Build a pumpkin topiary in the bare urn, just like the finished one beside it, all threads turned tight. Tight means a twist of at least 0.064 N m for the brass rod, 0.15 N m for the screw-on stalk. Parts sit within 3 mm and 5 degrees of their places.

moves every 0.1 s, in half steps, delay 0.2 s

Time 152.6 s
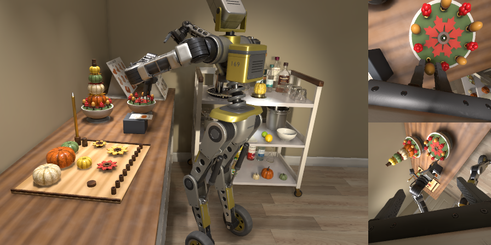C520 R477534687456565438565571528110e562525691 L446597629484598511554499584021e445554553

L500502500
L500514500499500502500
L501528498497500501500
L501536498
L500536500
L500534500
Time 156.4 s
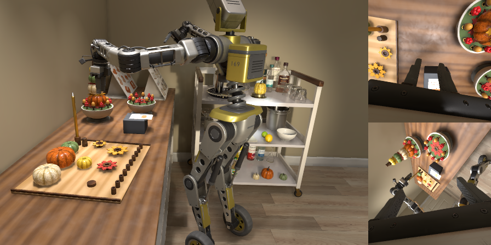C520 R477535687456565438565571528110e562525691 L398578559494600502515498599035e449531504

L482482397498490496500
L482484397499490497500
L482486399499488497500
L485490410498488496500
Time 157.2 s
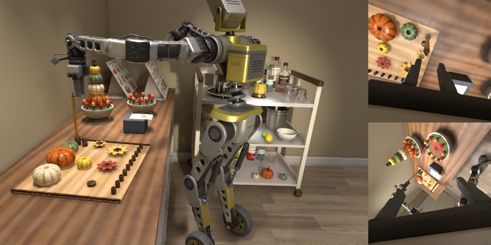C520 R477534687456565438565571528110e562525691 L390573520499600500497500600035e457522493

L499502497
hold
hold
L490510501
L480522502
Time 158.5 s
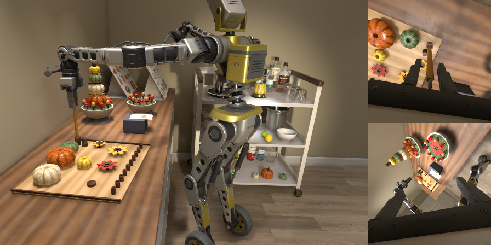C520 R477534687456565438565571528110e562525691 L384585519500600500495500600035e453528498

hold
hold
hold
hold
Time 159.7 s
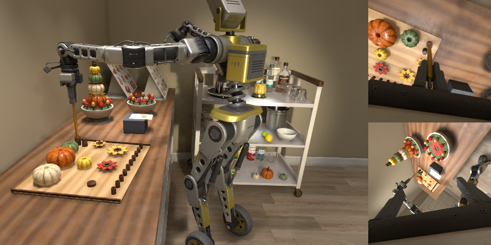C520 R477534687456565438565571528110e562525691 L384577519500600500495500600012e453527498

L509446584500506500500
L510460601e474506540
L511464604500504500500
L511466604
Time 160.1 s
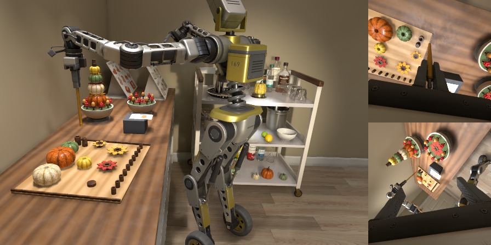C520 R477534687456565438565571528110e562525691 L386564535500600500498500600012e448528505

L510470606502504501500
L512472607502504501500e475500562
L517472605500504500500e476482560
L523472604500504500500e482474554
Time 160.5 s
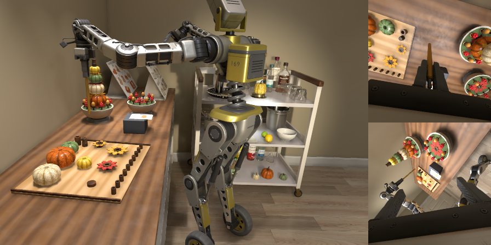C520 R477534687456565438565571528110e562525691 L388557558500600500501500600012e442529518

L525474603501506498500e485470554
Re500502500 L532480604501506498500e488470556
L537482603500504500500e493474556
L544484600502506501500e494476554
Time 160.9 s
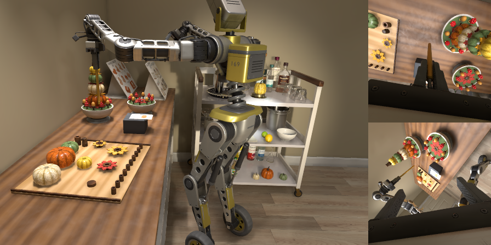C520 R477534687455565438565571528110e562525691 L394552581500600500505500600012e439523531

L547486597502506501500e497474552
L554490594500506500500e500476556
L559492593e503478555
L563496590500504500500e504486556
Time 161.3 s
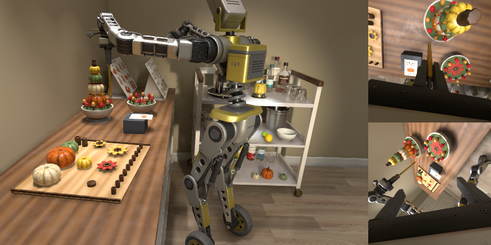C520 R477534687456565438565571528110e562525691 L405549603500600500509500600012e438517544

L565498587503506499500
L569502584
L569506584500504500500
L569512584500504500500
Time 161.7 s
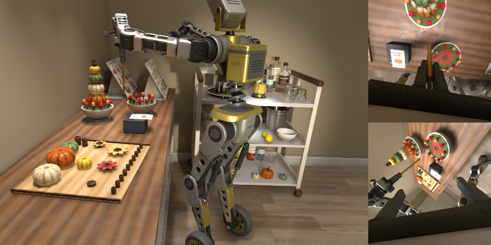C520 R477535687456565438565571528110e562525691 L419549623500600501512499599012e439516556

L566518581500504500500
L554530566500506500500e518506552
L539540548e513510533
L520536526
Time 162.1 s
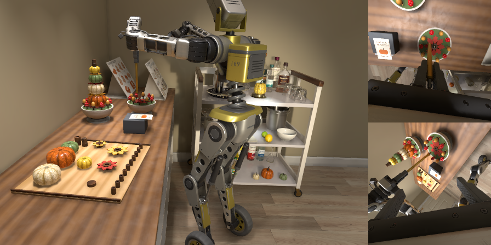C520 R477535687456565438565571528110e562525691 L433553640500600500516500599012e443517571

L505530507
L500518500
hold
L501498498500502500500
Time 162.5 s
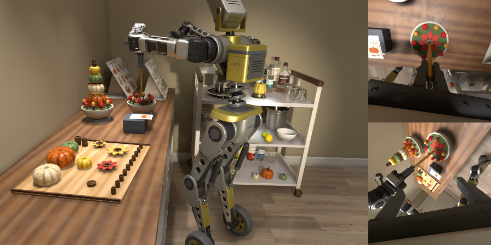C520 R477534687456565438565571528110e562525691 L436560643500600500516500599012e444520573

hold
hold
L498508499
L498518499
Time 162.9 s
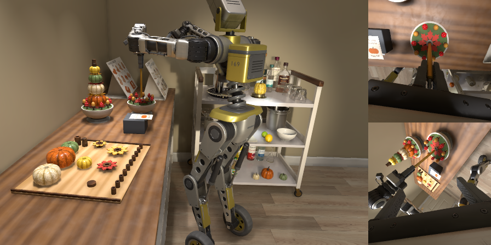C520 R477534687456565438565571528110e562525691 L436560643500600500517500599012e444520573

L500522500
L500518500
L500516500
L500514500
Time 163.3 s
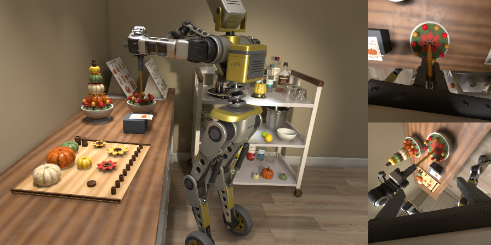C520 R477535687456565438565571528110e562525691 L436564643500600500517500599012e444522572

L500508500
hold
hold
hold
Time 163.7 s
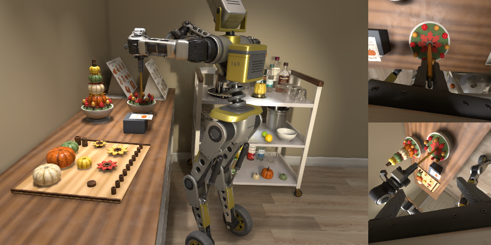C520 R477534687456565438565571528110e562525691 L436566643500600500517500599012e444523572

hold
hold
hold
hold
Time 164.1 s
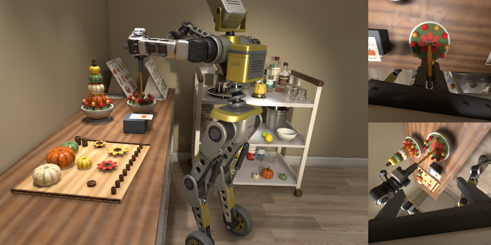C520 R477535687456565438565571528110e562525691 L436566643500600500517500599012e444523572

L500500500
hold
hold
hold
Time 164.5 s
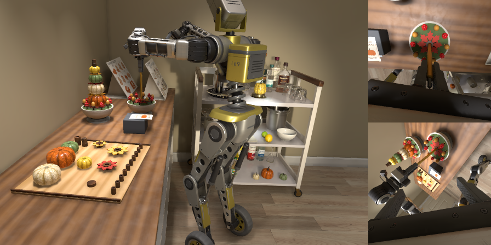C520 R477535687456565438565571528110e562525691 L436566643500600500517500599012e444523572

L500502500500546500506
L501502498500590500500
L501504498500606500500
L501504498500608500500
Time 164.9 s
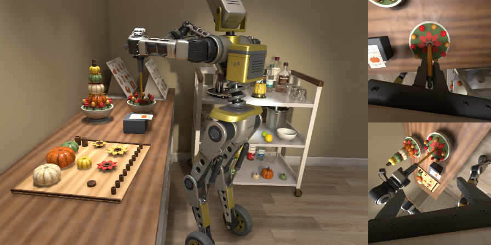C520 R477534687456565438565571528110e562525691 L436566643500600500548500587012e444523572

Re500500500 L501504498500608500500e499496497
L501504498500606500500
L501504498500606500500
L501504498500608500500
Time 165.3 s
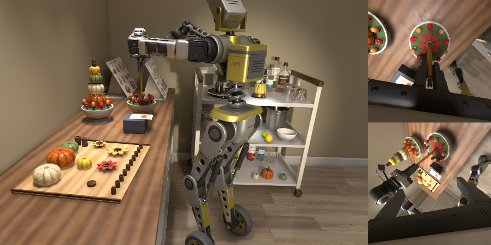C520 R477534687456565438565571528110e562525691 L436566643500600500597500525013e444522572

Re500500500 L501504498500608500500e499496497
L501504498500608500500
L499504497500608500500
L499504497500608500500
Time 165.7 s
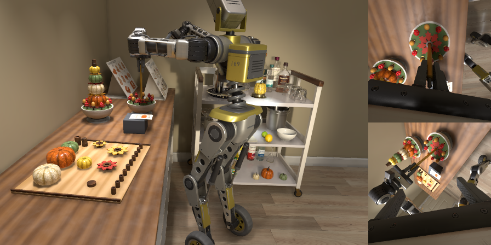C520 R477535687456565438565571528110e562525691 L436566643500600500584500446013e444522572

L500504500500608500500
L500504500500608500500e500496500
L501504498500608500500
L499504497500606500500
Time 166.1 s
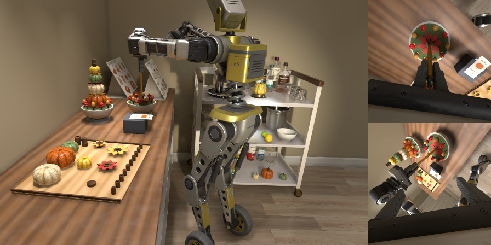C520 R477534687456565438565571528110e562525691 L436566643500600500518500402013e444522572

L498504499500606500500
L500504500500608500500
Re502500501 L500504500500608500500e499496497
L500504500500600500500
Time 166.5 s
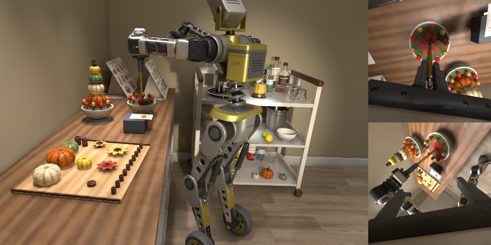C520 R477535687456565438565571528110e562525691 L436566643500600500441500419013e444522572

L500504500500562500500
L500504500500522500510
hold
hold
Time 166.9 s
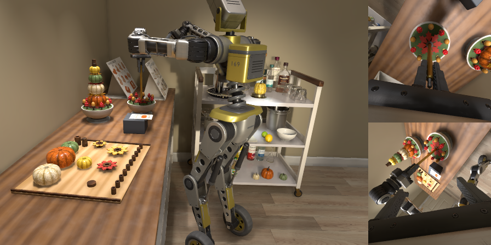C520 R477534687455565438565571528110e562525691 L436566643500600500410500456014e444521572

hold
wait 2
L498500499500454500500
L500500500500406500500
L500500500500390500500e500498500
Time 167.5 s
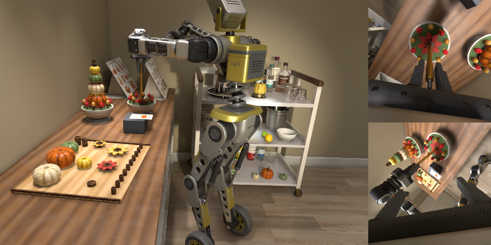C520 R477534687456565438565571528110e562525691 L436566643500600500412500452023e444522572

L500500500500390500500
L500500500500390500500
L500500500500390500500
L500500500500390500500e500498500
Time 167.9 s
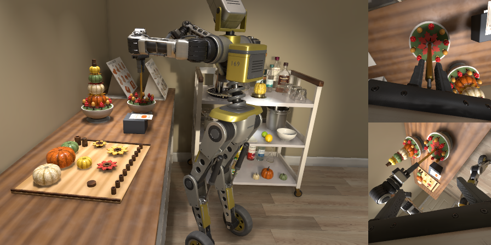C520 R477534687456565438565571528110e562525691 L436566643500600500476500403023e444522572

L500500500500390500500
L500498500500390500500
L500500500500390500500e501500498
L500500500500390500500
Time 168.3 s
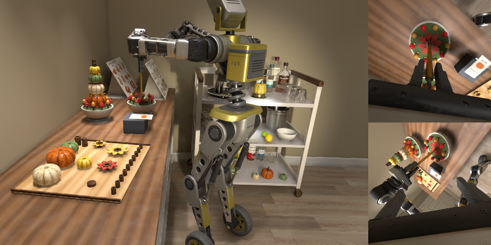C520 R477534687456565438565571528110e562525691 L436566643500600500556500417023e444522572

L500498500501390498500
L500498500501390498500e500500500
L500500500500388500500
L500500500500388500500
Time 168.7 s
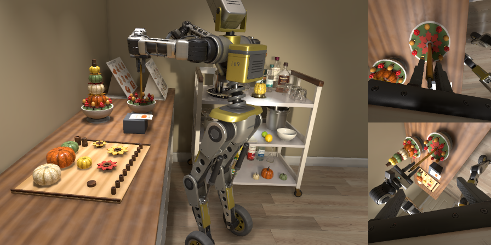C520 R477534687456565438565571528110e562525691 L436566643500600501599500486023e444522572

L500500500500390500500e500498500
L500500500500390500500
L500500500500390500500
L500502500501390498500
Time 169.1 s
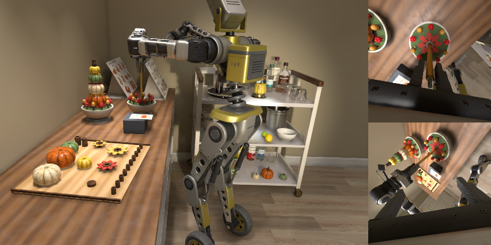C520 R477534687456565438565571528110e562525691 L436566643500600500577500564023e444522572

L500500500501390498500e498500499
L501498498500390500500
L500498500500390500500
L500500500500390500500
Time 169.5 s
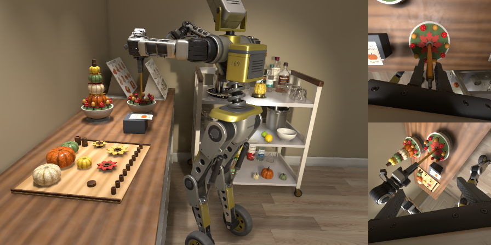C520 R477534687456565438565571528110e562524691 L436566643500600500504500600023e444523572

L500500500500390500500e499500502
L500500500500390500500
L500500500501396498500
L502500501501436498500
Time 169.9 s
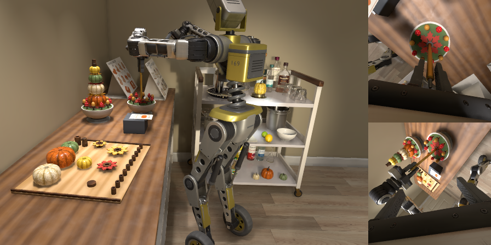C520 R477535687456565438565571528110e562525691 L436566643500600500428500570023e444524572

L500500500500478500500
hold
L500500500500500500487
hold
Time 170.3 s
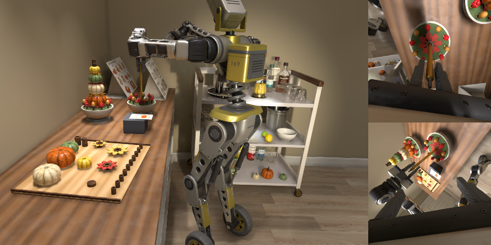C520 R477534687456565438565571528110e562525691 L436566643500600500407500537023e444524572

hold
hold
L500500500500508500497e498492499
L500500500500548500506e498492499
